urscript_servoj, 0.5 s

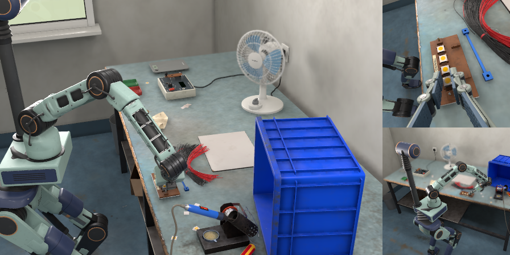R joints 26 55 -13 79 39 88 26, 483 -132 813, -13 70 -70, 98 19 0, 17. Torso joints 263. Base. Camera 529 -1643 1831, 3 88 -47, 100 -5 -3
servoj([0.4456, 0.9533, -0.2300, 1.3833, 0.6883, 1.5287, 0.4456])
rq_move(223)
set_torso([0.263])
set_base([0.000, 0.000, 0.0000])

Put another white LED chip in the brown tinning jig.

servoj([0.4465, 0.9685, -0.2275, 1.3865, 0.6941, 1.5108, 0.4401])
rq_move(228)
